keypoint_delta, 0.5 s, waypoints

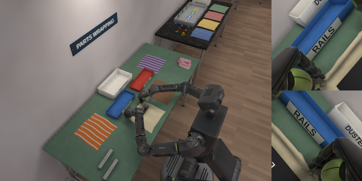R 34 1378 1152, -7 100 4, -97 -7 24, 0, tips 16 41 125, 22 51 126, 5 47 126, -13 47 122, -28 49 109. L -67 1377 994, -8 100 5, 64 9 -76, 0, tips 15 -39 126, 21 -49 125, 6 -49 126, -12 -47 122, -27 -49 109. Base. Camera 1407, -1 73 69, 100 1 0

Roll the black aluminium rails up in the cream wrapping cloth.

R529487482465496522466490521t504536481i497480490m500490495r500500500l500500500 L529487482466496520467490520t505460479i497521490m499512493r500499500l500499500 B500500500
